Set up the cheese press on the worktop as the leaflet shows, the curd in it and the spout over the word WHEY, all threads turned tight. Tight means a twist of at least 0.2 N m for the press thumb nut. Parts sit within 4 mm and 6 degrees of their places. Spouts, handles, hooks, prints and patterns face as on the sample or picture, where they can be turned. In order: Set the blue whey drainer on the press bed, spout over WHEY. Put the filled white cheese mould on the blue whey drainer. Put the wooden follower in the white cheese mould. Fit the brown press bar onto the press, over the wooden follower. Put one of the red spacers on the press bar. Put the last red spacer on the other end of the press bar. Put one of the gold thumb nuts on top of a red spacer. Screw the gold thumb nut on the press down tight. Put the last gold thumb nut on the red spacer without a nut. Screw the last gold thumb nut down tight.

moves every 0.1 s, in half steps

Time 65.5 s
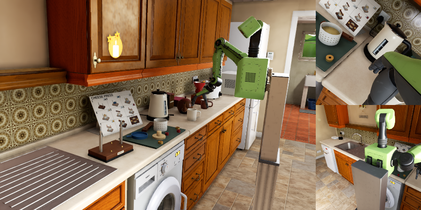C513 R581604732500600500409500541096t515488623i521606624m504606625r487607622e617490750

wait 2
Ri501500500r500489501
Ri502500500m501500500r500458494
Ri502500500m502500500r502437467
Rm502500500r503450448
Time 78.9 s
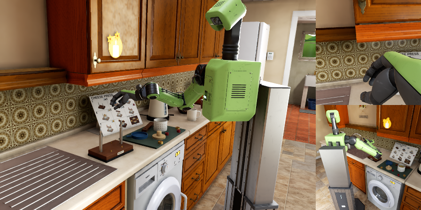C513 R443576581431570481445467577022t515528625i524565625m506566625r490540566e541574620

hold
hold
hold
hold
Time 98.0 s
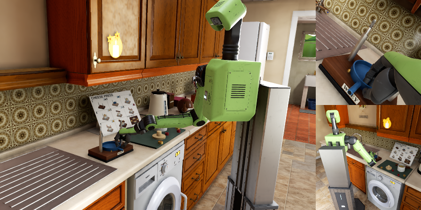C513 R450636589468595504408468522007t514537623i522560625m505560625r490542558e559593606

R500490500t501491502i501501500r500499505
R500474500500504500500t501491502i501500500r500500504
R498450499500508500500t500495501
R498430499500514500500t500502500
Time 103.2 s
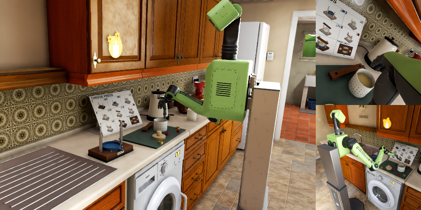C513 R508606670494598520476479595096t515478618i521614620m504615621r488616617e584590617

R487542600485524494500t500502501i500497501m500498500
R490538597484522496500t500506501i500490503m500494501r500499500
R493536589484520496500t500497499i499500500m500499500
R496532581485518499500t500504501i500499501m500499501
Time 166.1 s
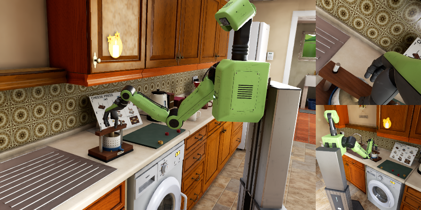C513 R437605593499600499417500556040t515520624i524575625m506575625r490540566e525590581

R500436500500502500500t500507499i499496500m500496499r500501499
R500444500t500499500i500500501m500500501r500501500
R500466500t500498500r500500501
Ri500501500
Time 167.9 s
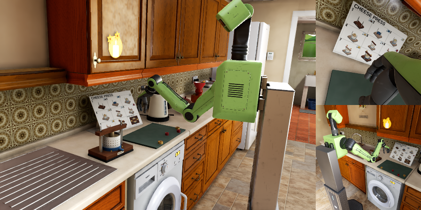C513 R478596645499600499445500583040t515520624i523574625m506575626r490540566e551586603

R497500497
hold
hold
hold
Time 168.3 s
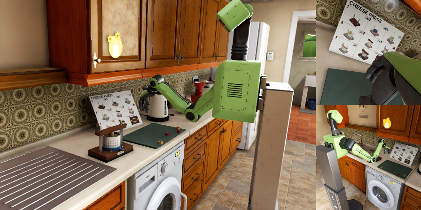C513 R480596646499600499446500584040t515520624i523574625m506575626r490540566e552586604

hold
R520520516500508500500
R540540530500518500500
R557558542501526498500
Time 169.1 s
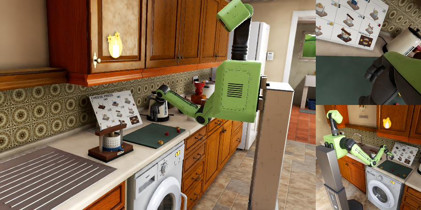C513 R498614659500600499471501596040t515520624i523574625m506575626r490540566e569591608

R571568550503532499500
R571568550502532501500
R568564546502530501500
R558554539502524501500
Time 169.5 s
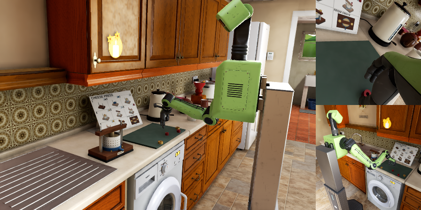C513 R512628669500600500494500600040t515520624i523574625m506575626r490540566e580592611

R547542528500518500500
R526522516501510498500
R509506505500504500500
hold
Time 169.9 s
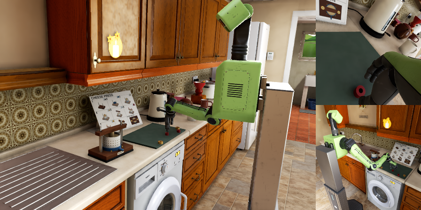C513 R519634673500600500503500600040t515520624i523574625m506575626r490540566e584592612

hold
hold
hold
R500516500500496500500
R497532501500492500500
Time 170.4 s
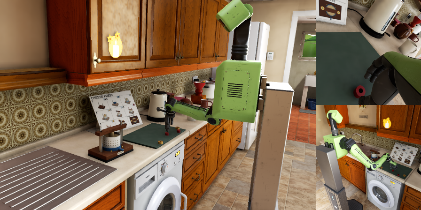C513 R519635673500600500502500600040t515520624i523574625m506575626r490540566e584592611

R498536499500490500500
R500528500500492500500
R500522500500494500500
R500516500500496500500
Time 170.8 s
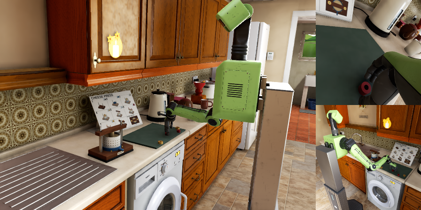C513 R519641673500600500496500600040t515520624i523574625m506575626r490540566e584593610

hold
hold
R500502500t500504500i500496500m500495500
Rt500505500i500495500m500494499
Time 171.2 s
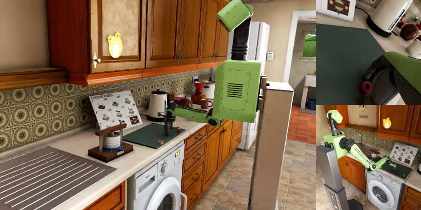C513 R519642673500600500495500600036t515521624i523572625m506573626r490540566e584593610

Ri500495500m500494500
Rt500504500i500495500m500495500
R499502497t500503500i500495500m500495500
Rt500503500i500494500m500495500
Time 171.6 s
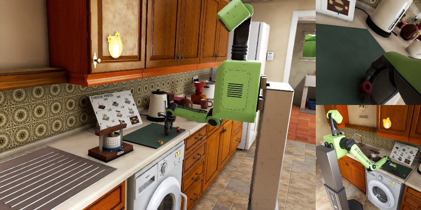C513 R519642673500600500495500600025t515526624i524567626m506565625r490540566e584593610

Rt500503500i500494500m500495500
Rt500504500i500494500m500495500
Rt500504500i500493500m500495500
Rt500499500i500495499m500499499
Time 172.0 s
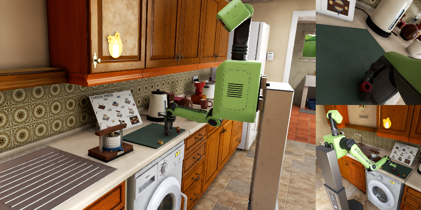C513 R519642673500600500495500600019t515528625i524562626m506561626r490540566e584593610

Rt500506498m500497498r500500499
Rt501514496i499494497m500495497r500500497
Rt502519494i498492497m500493497
Rt502518495r500500497
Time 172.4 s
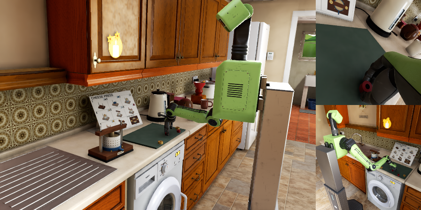C513 R518642673500600500495500600017t515529624i524562625m506560625r490540564e584593610

Ri498491497r500500497
Rr500500497
Rr500500497
R500500500
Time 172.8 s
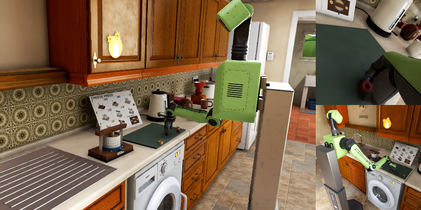C513 R518642673500600500495500600017t515530624i524562625m506560625r490540560e584593610

R500486500500504500500r500501497
R497470497
R480452484500500500500
R461442467498490499500r500501498
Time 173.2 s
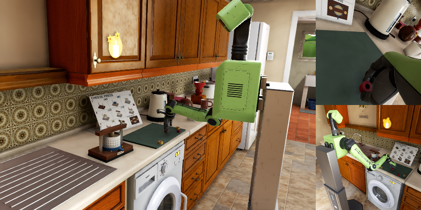C513 R516635671500600500496500600017t515530624i524562625m506560625r490541557e584593610

R442442449498478499500
R429448438498468499500
R423452431497464501500r499502499
R424452429497462501500
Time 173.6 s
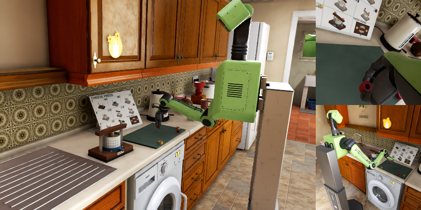C513 R501624658500600499473501596017t515530624i524562625m506560625r490543555e576594607

R424452429497462501500
R424450429497464501500
R424450427497464501500
R425452426499462502500
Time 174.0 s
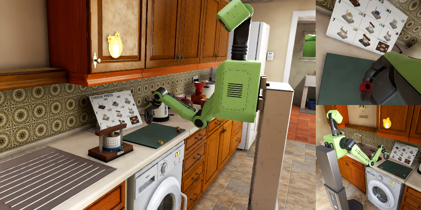C513 R486614644500600497448502586017t515530624i524562625m506560625r489544555e564594601

R426452428499462502500
R427452426499464502500
R427452426497464501500
R425452426497464501500
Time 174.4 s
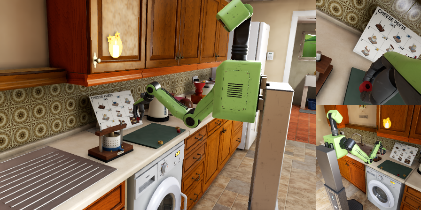C513 R470603629500600497427502569017t515530624i524562625m506560625r489544555e550592593

R426452424499466502500
R428456422499466502500
R427462420499464502500
R425468419499464502500
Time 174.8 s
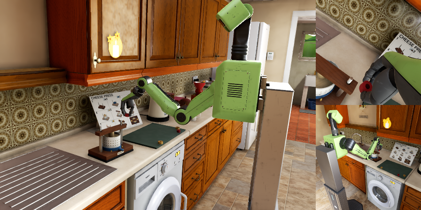C513 R455595613500600497412501548017t515530624i524562625m506560625r489544555e537586585

R424476417499466502500
R425480415499466502500
R425486415502466501500
R425490413502466501500
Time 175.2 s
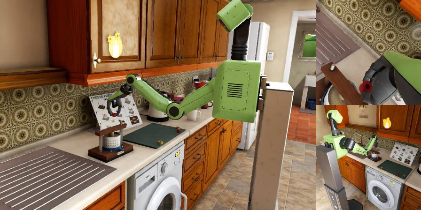C513 R438591596501600497403501525017t515530624i524562625m506560625r489544555e525577575

R428494412504468501500
R434500414504470501500
R453520438504480501500
R475538465501488503500
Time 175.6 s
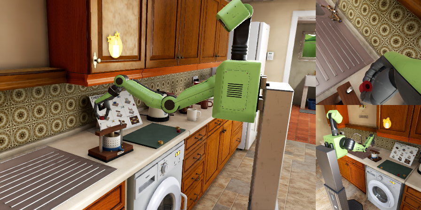C513 R426593582501600500400501506017t515530624i524562625m506560625r489544555e518568568

R492532486
R501514498
hold
hold
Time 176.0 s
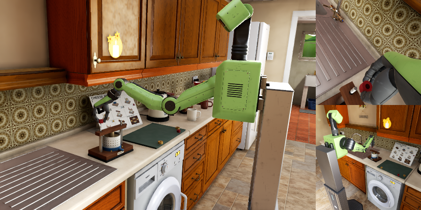C513 R426596581500600500400500505017t515530624i524562625m506560625r489544555e518569567

R500506487
R501512479497496501500
R502514482
R502512490
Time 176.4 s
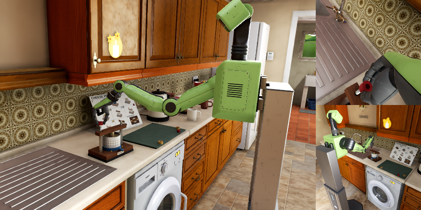C513 R426598578499600499400499504017t515530624i524562625m506560625r489544555e519570565

R502512494
R501514498
R500514500
R500512500
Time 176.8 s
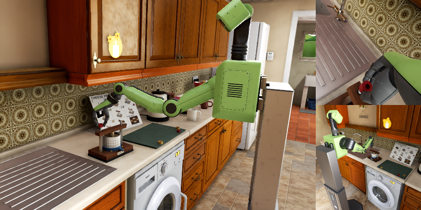C513 R426601577499600499400499503017t515530624i524562625m506560625r489544555e519571565

R501508498
hold
R500500500
hold
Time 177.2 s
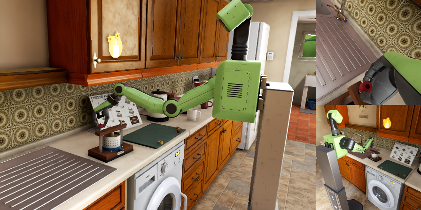C513 R426602577499600499400499503017t515530624i524562625m506560625r489544555e520572565

R500502500
R500514500
R500526500
R500526500
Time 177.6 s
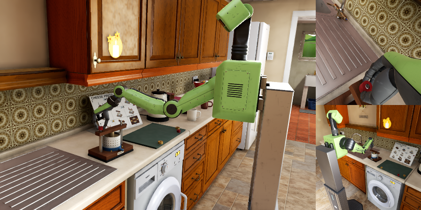C513 R426605577499600499400499504017t515530624i524562625m506560625r489544555e520572565

R500520500
R500510500
R500504500
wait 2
Rt501508498i499495499m500497499
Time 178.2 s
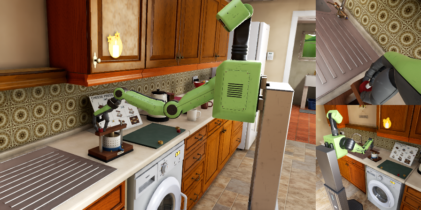C513 R426607577499600499400499504017t515530624i524562625m506560625r489544555e521573565

Rt500499500i500499500m500499500
Rt500499500i500502500m500502500
Rt500498500i500503500m500503500
Rt500497500i500504500m500504500
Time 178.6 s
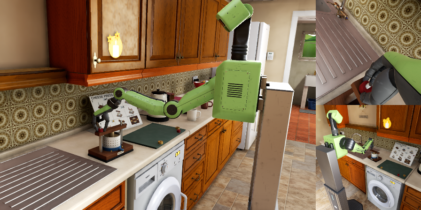C513 R426607577499600499400499504022t515527624i524564626m506563625r489544555e521573565

Rt500493500i500509500m500509500r500499503
Rt500495500i500509500r501497506
Ri500508499r501497506
Rr500498506
